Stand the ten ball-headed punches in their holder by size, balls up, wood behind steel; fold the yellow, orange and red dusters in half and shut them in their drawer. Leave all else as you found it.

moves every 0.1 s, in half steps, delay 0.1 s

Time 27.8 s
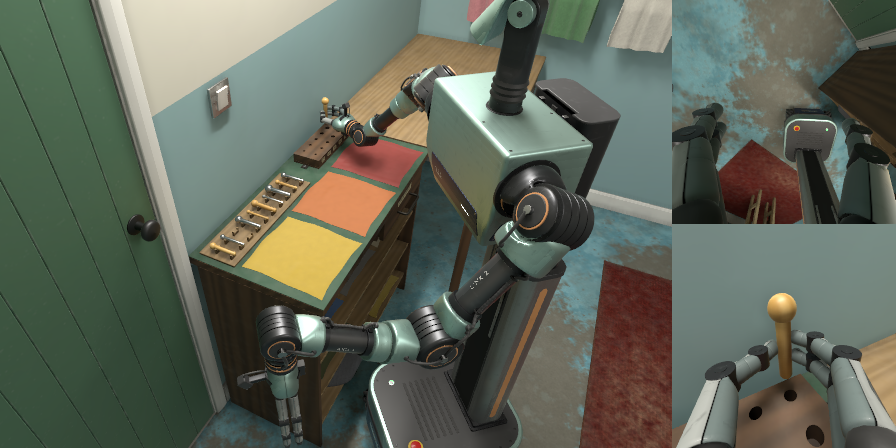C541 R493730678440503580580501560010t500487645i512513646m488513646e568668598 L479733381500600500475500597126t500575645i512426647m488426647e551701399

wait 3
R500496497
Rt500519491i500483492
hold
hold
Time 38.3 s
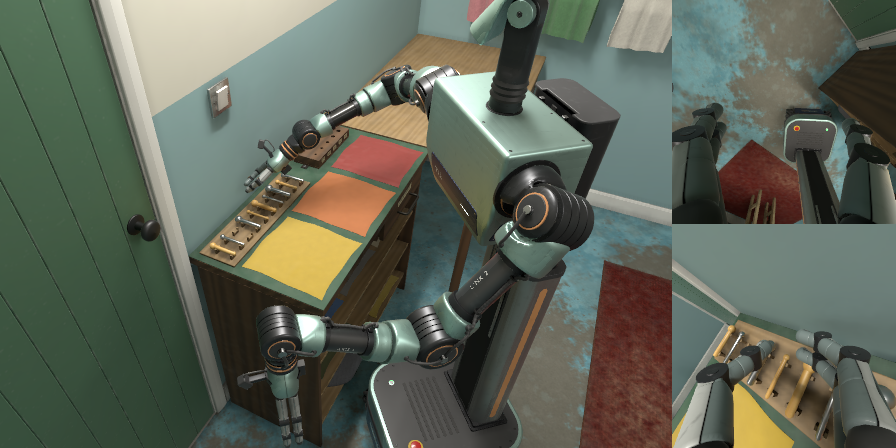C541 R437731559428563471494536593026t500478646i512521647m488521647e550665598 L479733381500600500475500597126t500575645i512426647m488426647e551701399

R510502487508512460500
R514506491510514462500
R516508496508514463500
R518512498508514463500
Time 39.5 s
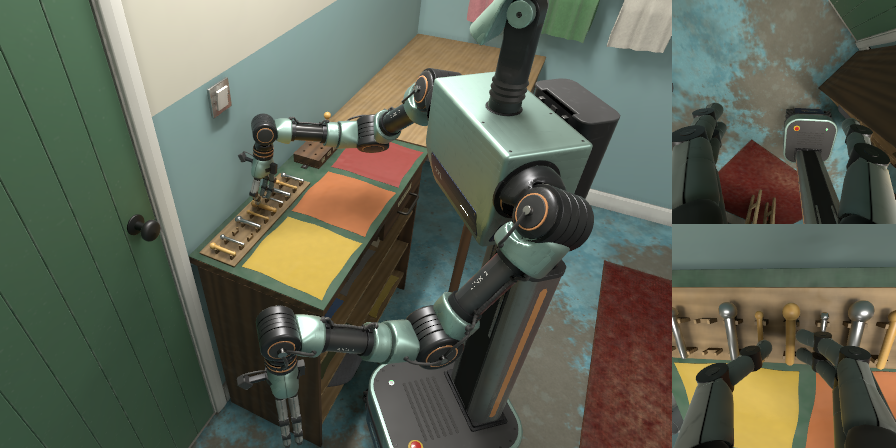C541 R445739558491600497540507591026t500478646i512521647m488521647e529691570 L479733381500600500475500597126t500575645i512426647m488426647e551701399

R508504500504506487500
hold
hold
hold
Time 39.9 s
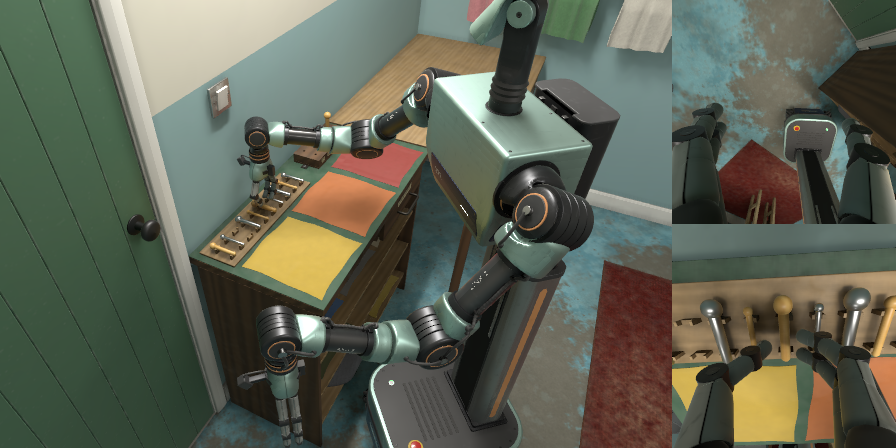C541 R447741558500600500545500590026t500478646i512521647m488521647e526692566 L479733381500600500475500597126t500575645i512426647m488426647e551701399

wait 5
R503502500
R504508499
R504516499
R503522500
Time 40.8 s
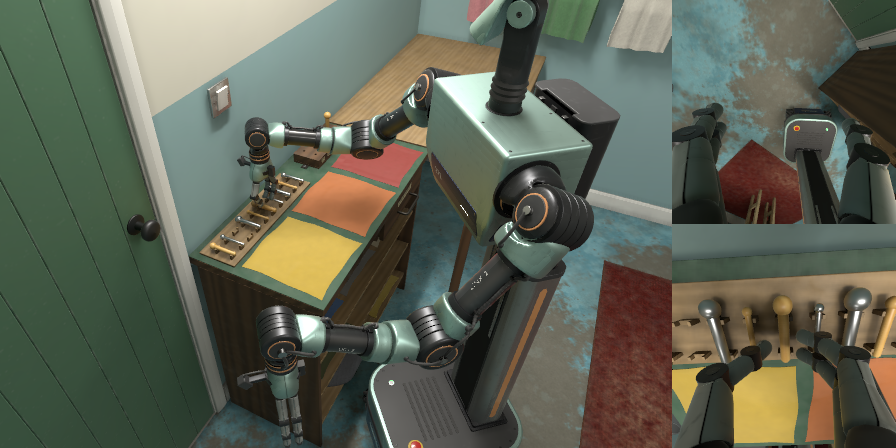C541 R447741558500600500544500590026t500478646i512521647m488521647e526692566 L479733381500600500475500597126t500575645i512426647m488426647e551701399

R503524500
R503522500
R503518500
R504512499
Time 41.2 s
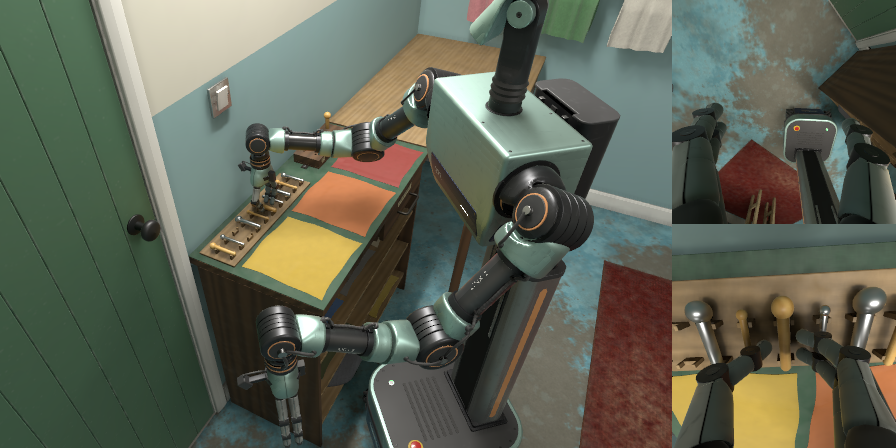C541 R447747558500600500544500590026t500478646i512521647m488521647e526693564 L479733381500600500475500597126t500575645i512426647m488426647e551701399

R503504497
R501500499
hold
Rt500504500i500495500m500495500
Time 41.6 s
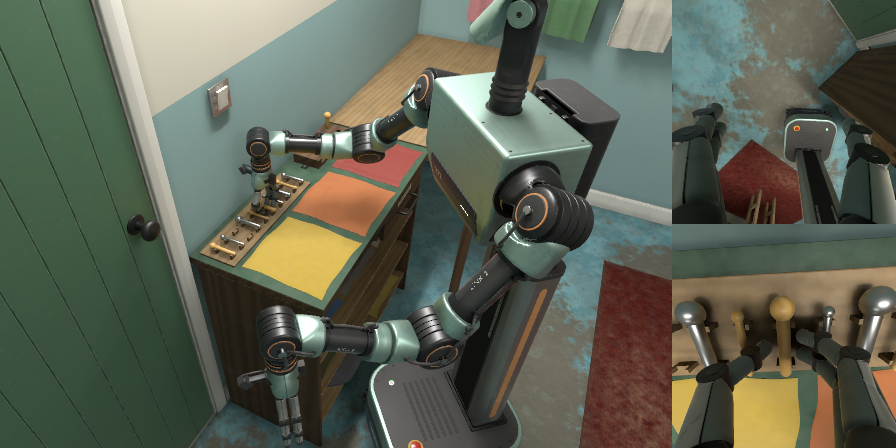C541 R447749558500600500544500590026t500478646i512521647m488521647e527694564 L479733381500600500475500597126t500575645i512426647m488426647e551701399

Rt500505500i500494500m500494500
Rt500505500i500494500m500494500
Rt500505500i500494500m500494500
Rt500505500i500494500m500494500
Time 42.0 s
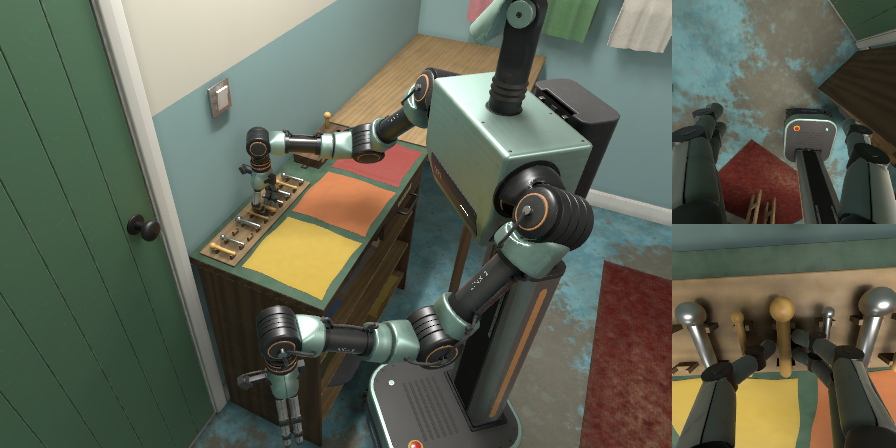C541 R447749558500600500544500590015t500483646i512516647m488515647e527694564 L479733381500600500475500597126t500575645i512426647m488426647e551701399

Rt500505500i500494499m500493499
Rt500501500i500498499m500497499
Rt500509496i500493496m500492496
Rt500516492i500487494m500486494
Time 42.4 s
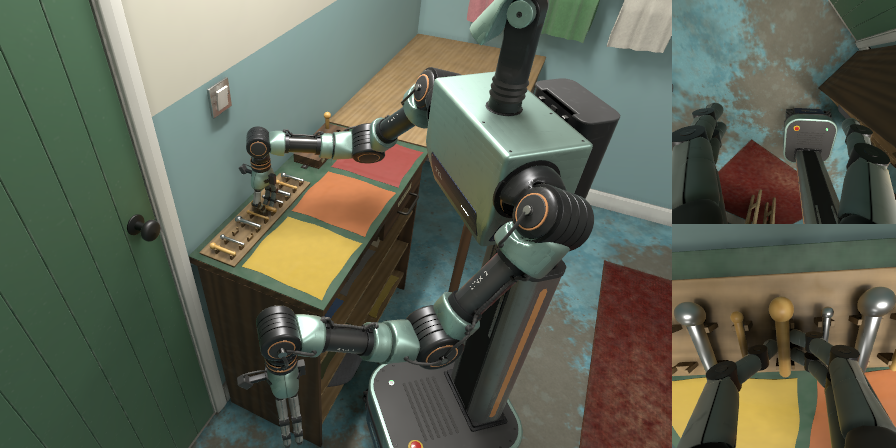C541 R447749558500600500544500590010t500485646i512513647m488513648e527694564 L479733381500600500475500597126t500575645i512426647m488426647e551701399

Rt500521489i500483493m500483492
Rm500483492
hold
Ri500483493
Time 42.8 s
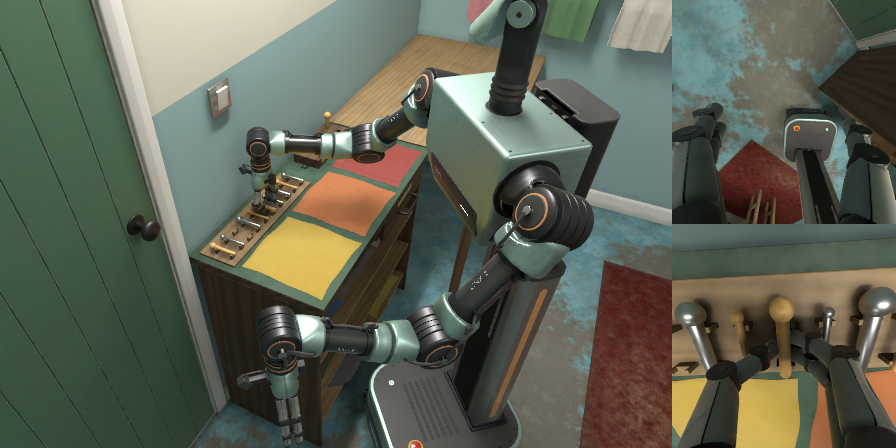C541 R447749558500600500544500590007t500488645i512512646m488512647e527694564 L479733381500600500475500597126t500575645i512426647m488426647e551701399

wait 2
R503490500
R504482499
R504474499
R503470497
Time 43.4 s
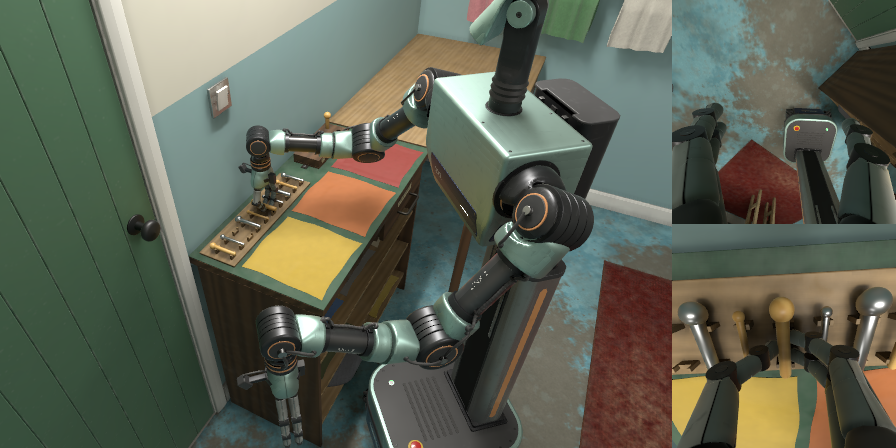C541 R447747558500600500544500590007t500488645i512512647m488512647e527693564 L479733381500600500475500597126t500575645i512426647m488426647e551701399

R499466499497498509500
R494466497492494517500
R496470496487490524500
R493474493485488530500
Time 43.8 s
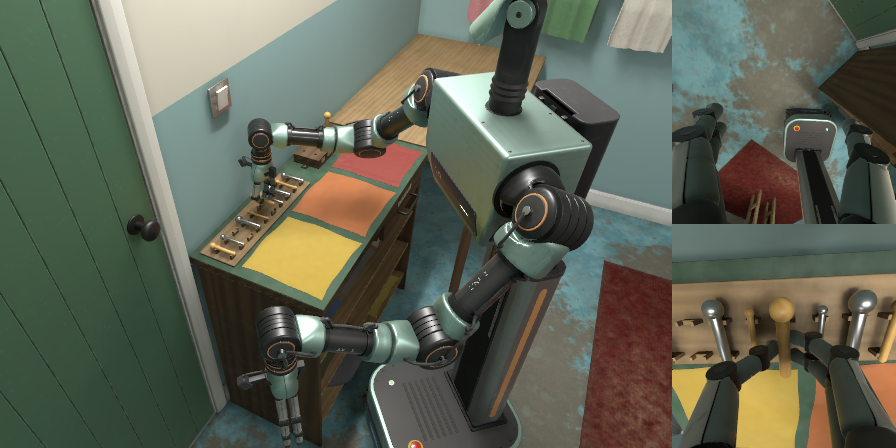C541 R446741558494600497543505590007t500488645i512512647m488512647e529691569 L479733381500600500475500597126t500575645i512426647m488426647e551701399

R491476492483488534500
R491476492483488534500
R491478492483488534500
R491478492483488537500
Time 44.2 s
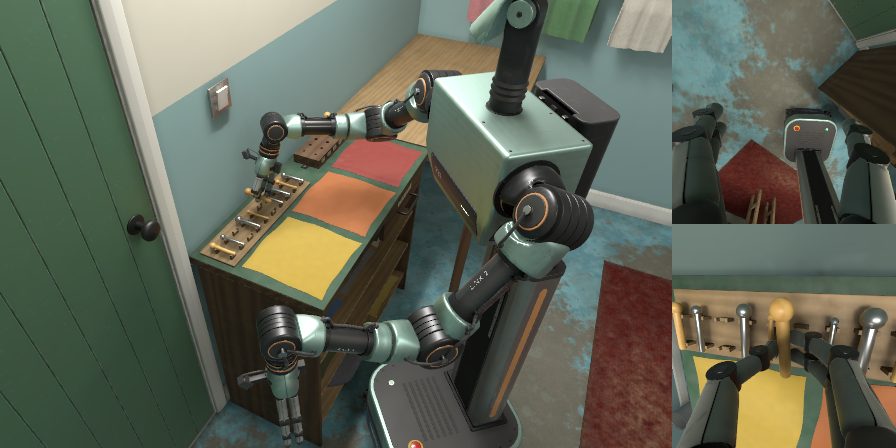C541 R444737556473595486532522592007t500488645i512512647m488512647e537685581 L479733381500600500475500597126t500575645i512426647m488426647e551701399

R494480494485490535500
R496480496485490535500
R497484497485492535500
R497486500486492537500
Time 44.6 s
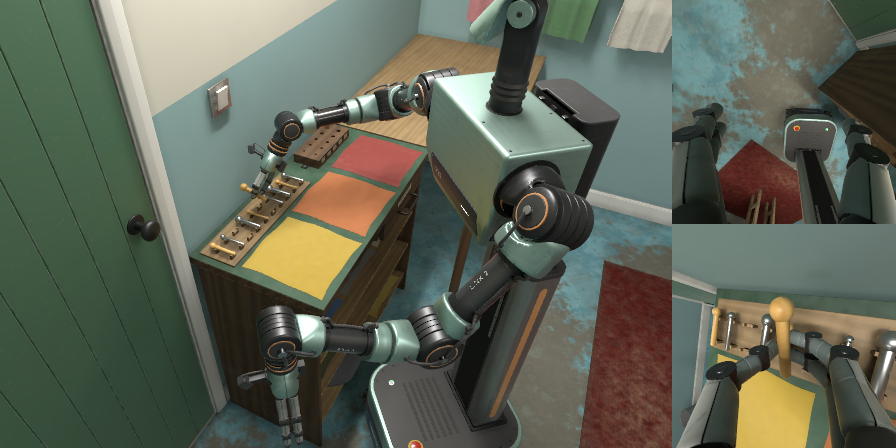C541 R441733555452584474518538591007t500488645i512512647m488512647e545674592 L479733381500600500475500597126t500575645i512426647m488426647e551701399

R500490506487494538500
R503490511489498540500
R507492518492502540500
R510492521493502538500
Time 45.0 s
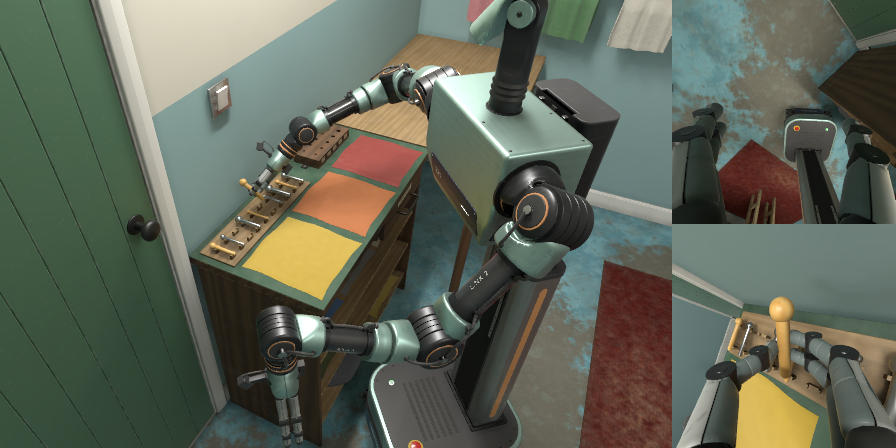C541 R440731556434566465503548588007t500488645i512512647m488512647e550662599 L479733381500600500475500597126t500575645i512426647m488426647e551701399

R514494520493502533500
R513494524497506525500
R510496527502508521500
R511496531503510520500
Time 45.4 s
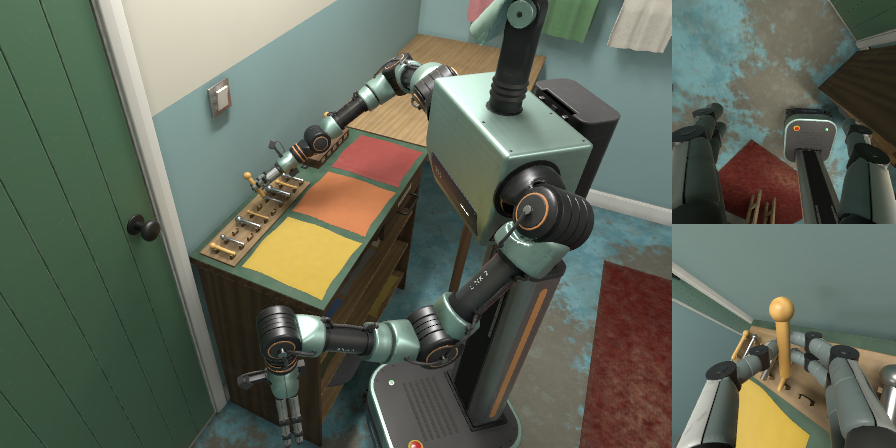C541 R442730560421550465494551586007t500488645i512512647m488512647e552657601 L479733381500600500475500597126t500575645i512426647m488426647e551701399

R520496545504516524500
R527494561507520530500
R533494578510524530500
R536494583511526528500
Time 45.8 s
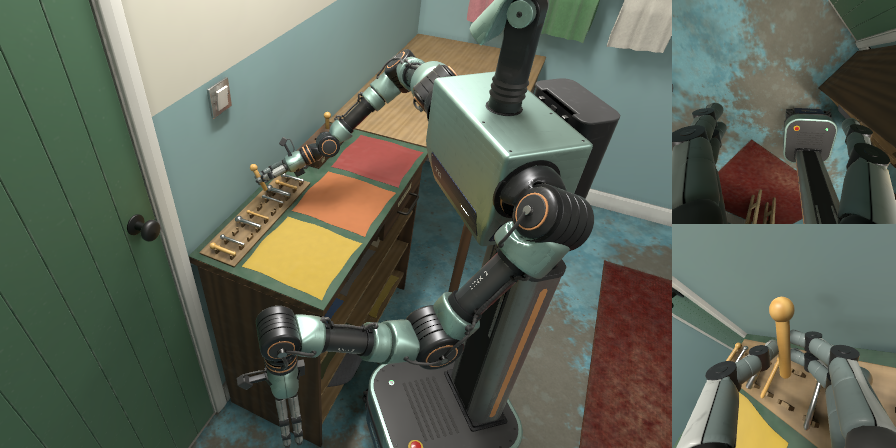C541 R445729570410535475494547588007t500488645i512512647m488512647e555655602 L479733381500600500475500597126t500575645i512426647m488426647e551701399

R537494587514528523500
R540496593516530521500
R540494596517532517500
R543496599517534514500
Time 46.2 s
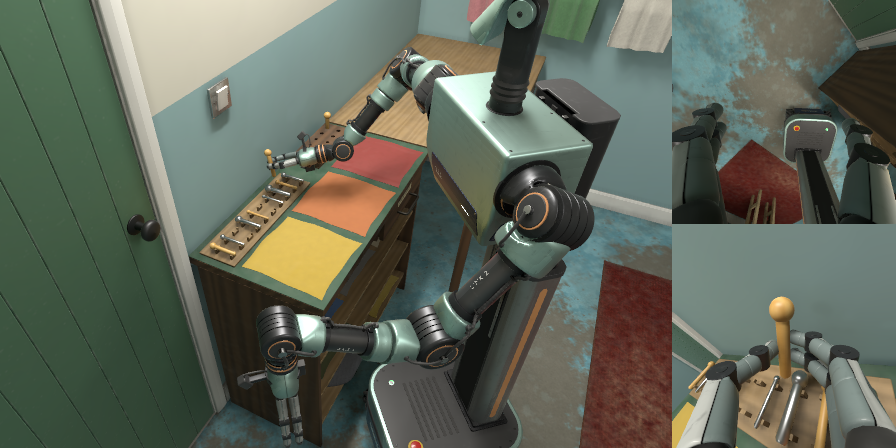C541 R452728589402521496504537593007t500488645i512512647m488512647e558654603 L479733381500600500475500597126t500575645i512426647m488426647e551701399

R543496602518534510500
R543498602518536510500
R543500599518536507500
R546500602517536506500
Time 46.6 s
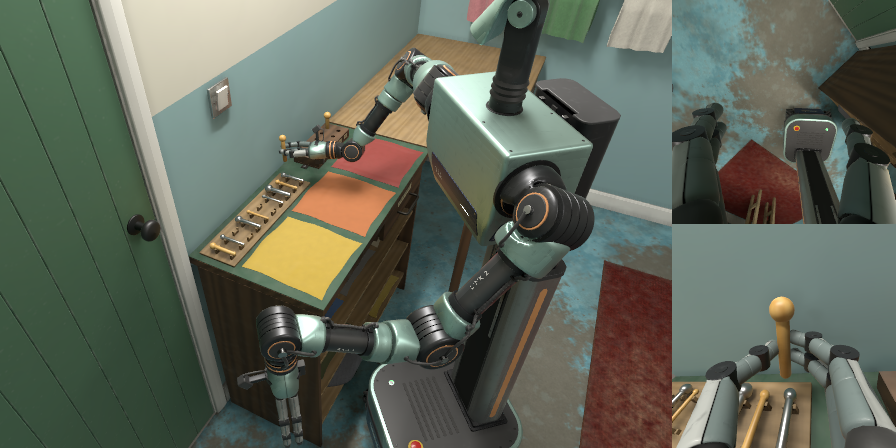C541 R461728610403512521524527593007t500488645i512512647m488512647e562655603 L479733381500600500475500597126t500575645i512426647m488426647e551701399

R546500602516534501500
R547502600516534501500
R547504600516536498500
R549504599514536497500
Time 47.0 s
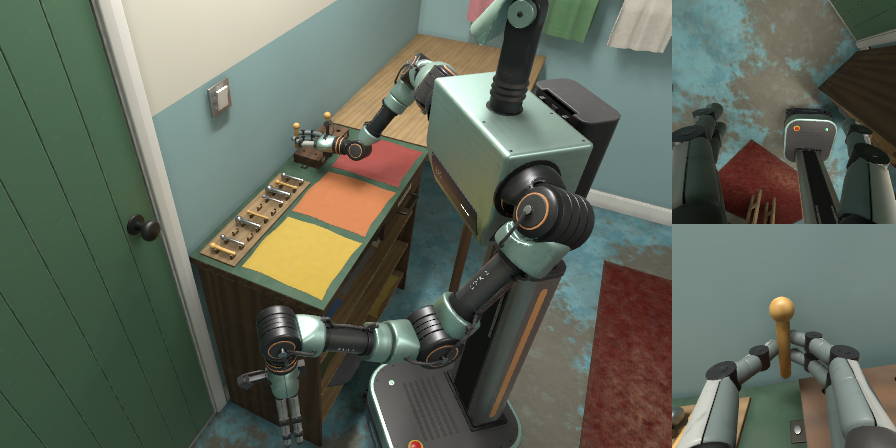C541 R470729631411507545546517587007t500488645i512512647m488512647e566659602 L479733381500600500475500597126t500575645i512426647m488426647e551701399

R549506599513536496500
R550508597511536494500
R551510596510536493500
R549510587510534493500
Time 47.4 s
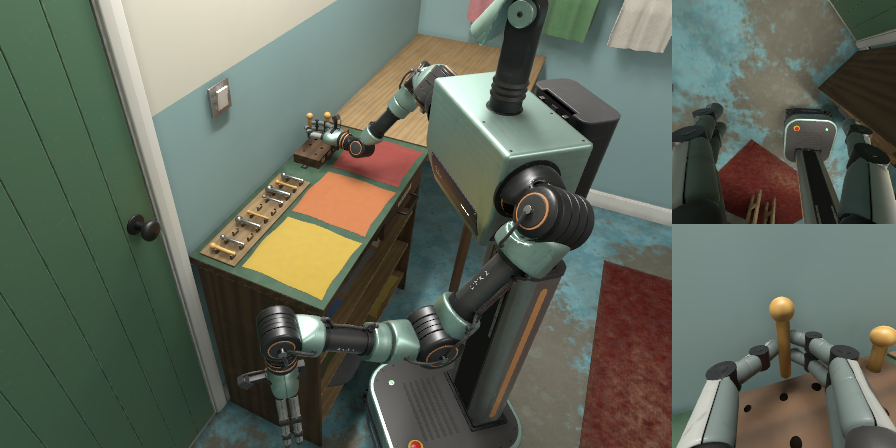C541 R481731653425504566567507574007t500488645i512512647m488512647e569664600 L479733381500600500475500597126t500575645i512426647m488426647e551701399

R537512565507526493500
R523516537504516496500
R511516517
R506514503
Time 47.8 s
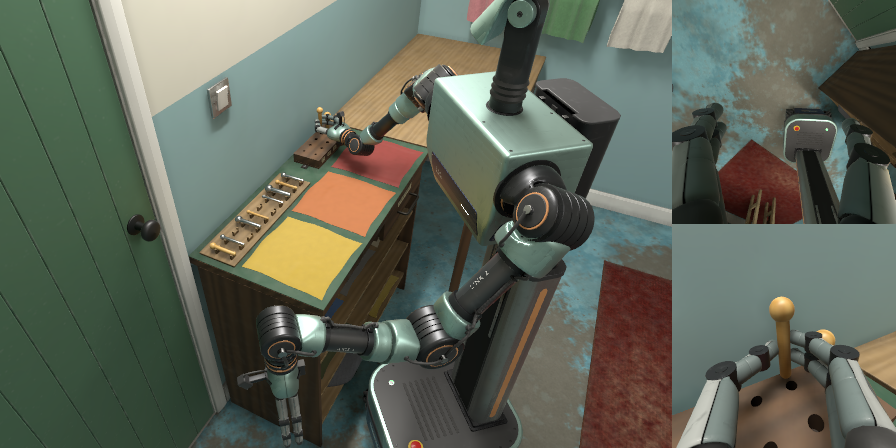C541 R489734667439504579579500561007t500488645i512512647m488512647e569670597 L479733381500600500475500597126t500575645i512426647m488426647e551701399

hold
hold
R503496500
hold
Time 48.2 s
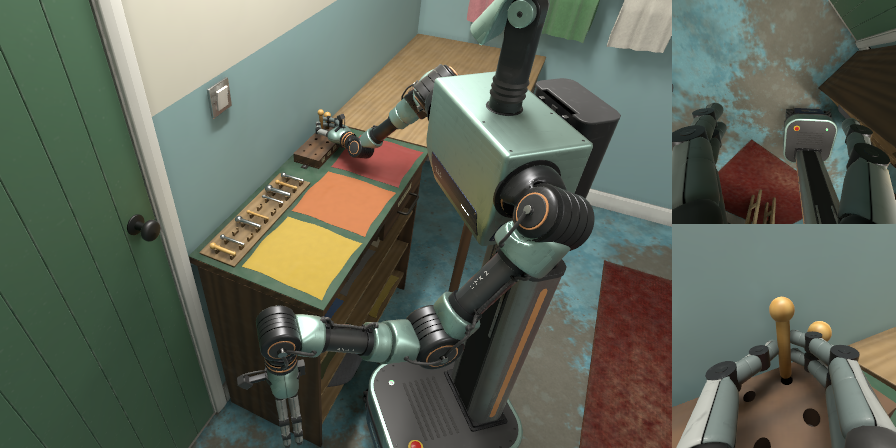C541 R489736668440504580580500560007t500488645i512512647m488512647e569673595 L479733381500600500475500597126t500575645i512426647m488426647e551701399

hold
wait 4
R501500499
R503502497
R503506497
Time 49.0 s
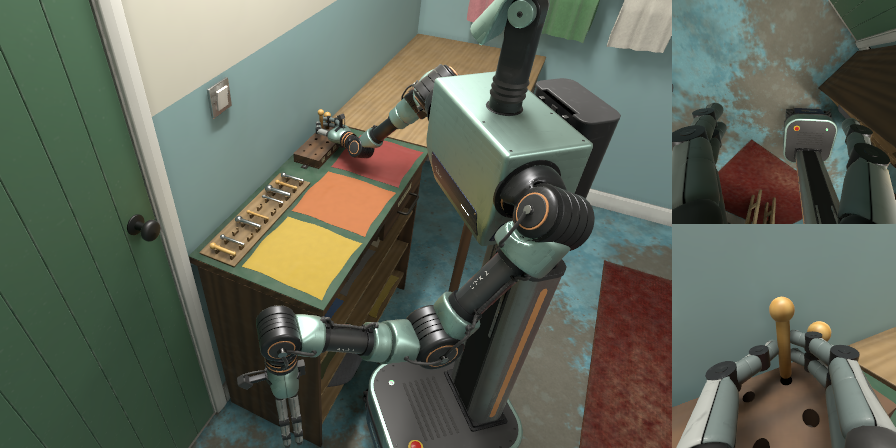C541 R489736668440504580580500560007t500488645i512512647m488512647e569674595 L479733381500600500475500597126t500575645i512426647m488426647e551701399

R503508497
R503508497
R501508499
R501508499
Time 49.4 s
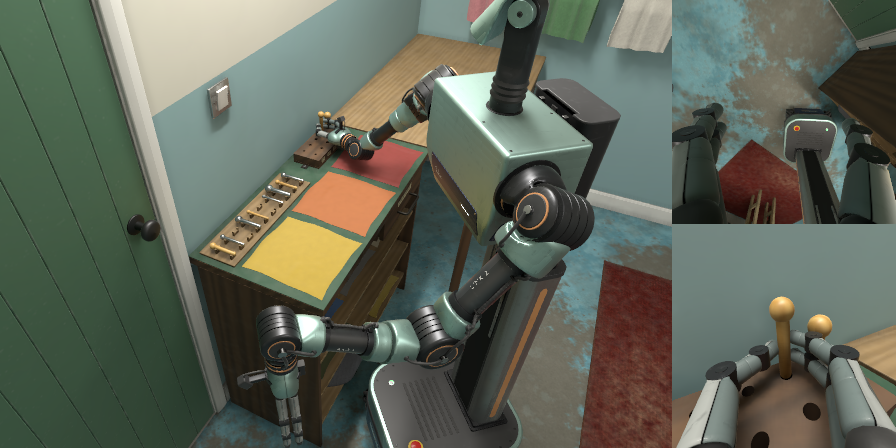C541 R489738667440503580580500560007t500488645i512512647m488512647e569676593 L479733381500600500475500597126t500575645i512426647m488426647e551701399

R504510499
R503506500
R501504499
hold
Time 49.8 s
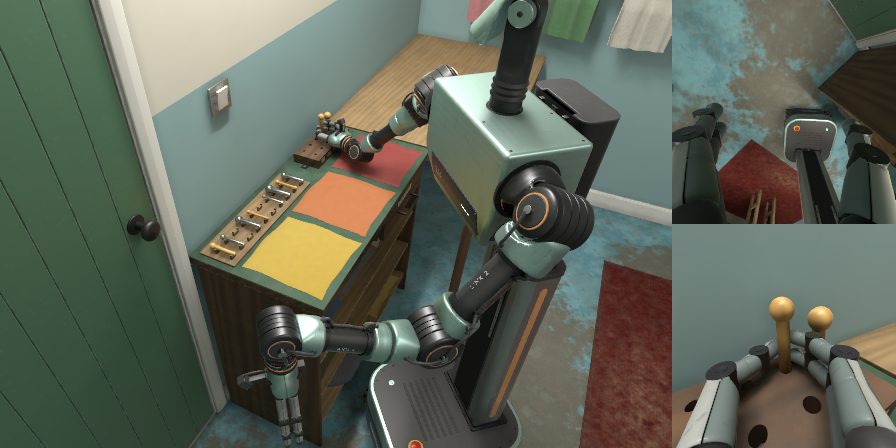C541 R489741668440503580580500560007t500488645i512512647m488512647e569679592 L479733381500600500475500597126t500575645i512426647m488426647e551701399

hold
hold
Rt500509496i500491496m500491496
Rt500499500i500499500m500499500
Rt500499500i500501500m500501500
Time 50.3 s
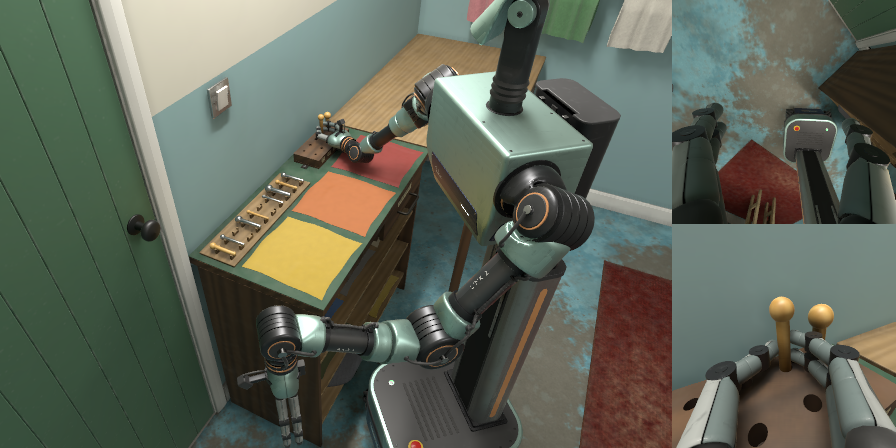C541 R489741667440504580580500560007t500488645i512512647m488512647e569679591 L479733381500600500475500597126t500575645i512426647m488426647e551701399

Rt500498500i500503500m500503500
Rt500497500i500504500m500504500
Rt500492500i500509500m500509500
Rt500493500
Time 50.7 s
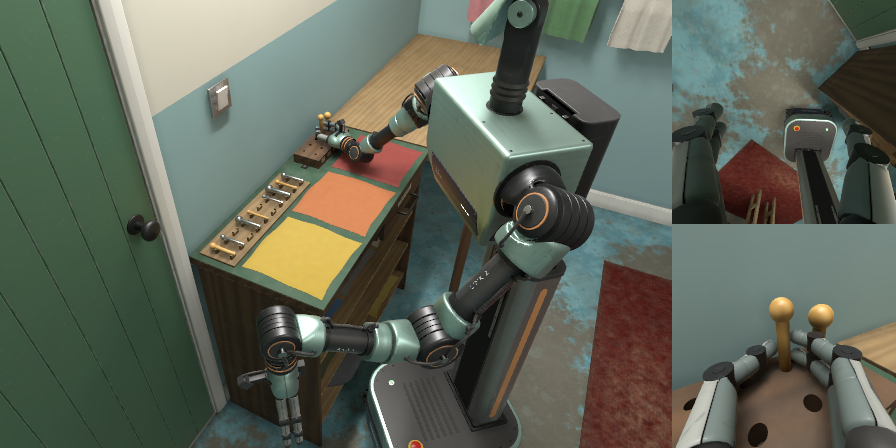C541 R489741667440504580580500560013t500484645i512515647m488515647e569679591 L479733381500600500475500597126t500575645i512426647m488426647e551701399

Ri500505500m500505500
hold
hold
R504496496
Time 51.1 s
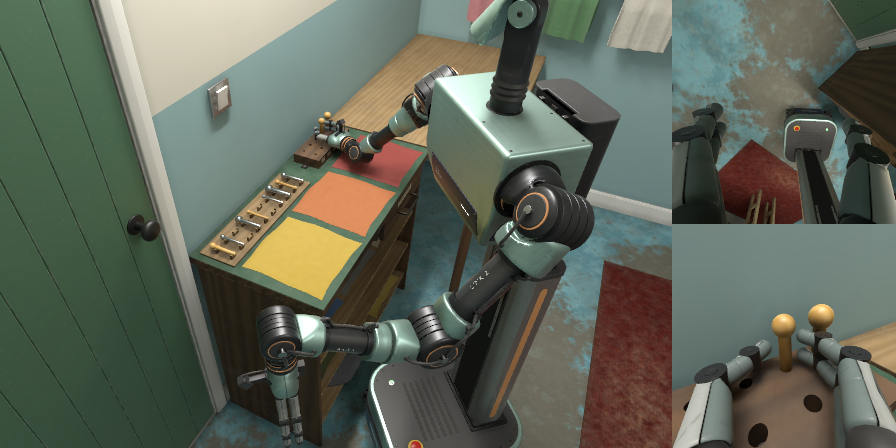C541 R489741667440504580580500560027t500477645i512522647m488522647e569679591 L479733381500600500475500597126t500575645i512426647m488426647e551701399

R508496491
R513494487
R517494483
R518492479
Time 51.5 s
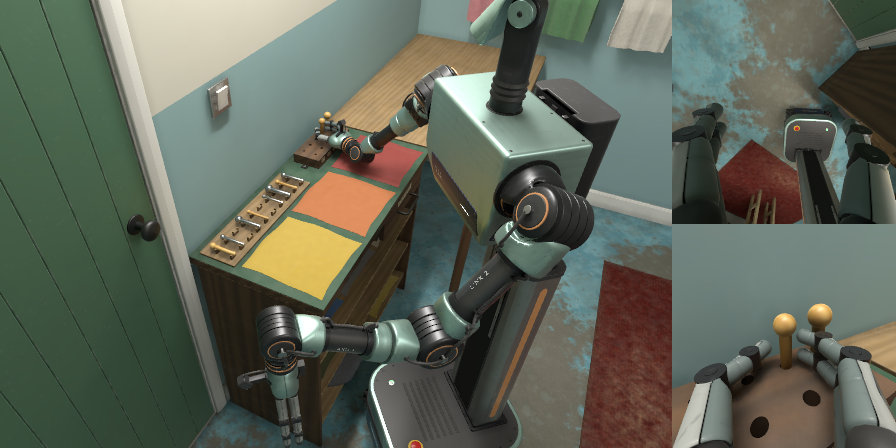C541 R490741666440504580580500560028t500477645i512522647m488522647e570678592 L479733381500600500475500597126t500575645i512426647m488426647e551701399

R520492474
R517492477
R514494483
R510496490
